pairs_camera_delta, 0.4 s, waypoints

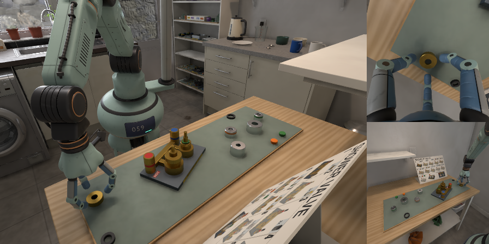R -234 180 540, 2 86 51, 74 33 -59, 55, tips 0 -35 146, 30 18 146, -31 17 146. Base. Camera 469, -2 -86 -51

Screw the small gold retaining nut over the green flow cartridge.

position x=+0 y=+15 z=+8 rotation rx=+0.0 ry=+0.1 rz=+0.0 grip=+1 thumb thumb_x=+0 thumb_y=+0 thumb_z=+0 index index_x=+0 index_y=+0 index_z=+0 middle middle_x=+0 middle_y=+0 middle_z=+0 | base forward=+0 left=+0 turn_left=+0.0
